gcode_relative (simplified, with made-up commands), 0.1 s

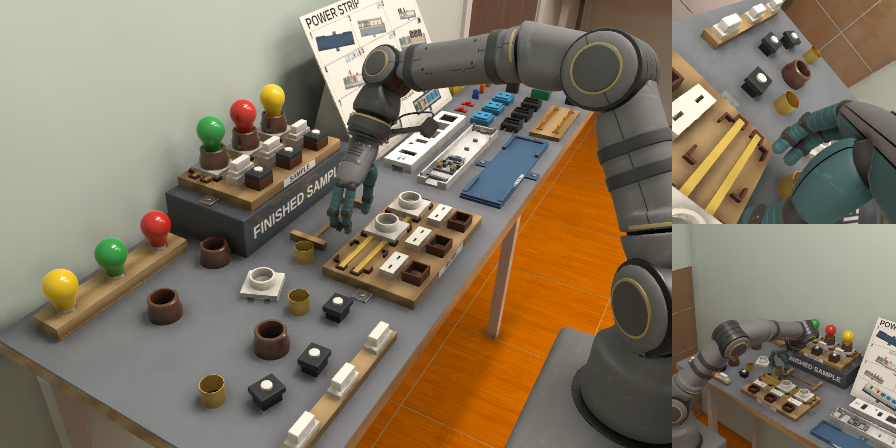R 489 -53 71, 1 -1 -100, 5 100 -1, 46, tips 13 10 105, 20 69 105, 5 69 106. Base. Camera 92 645 578, 44 -71 -54, -85 -52 0

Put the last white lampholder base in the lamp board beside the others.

G91 G1 X9.3 Y20.7 Z-1.8 A0.0 B0.1 C-0.5 S46.5
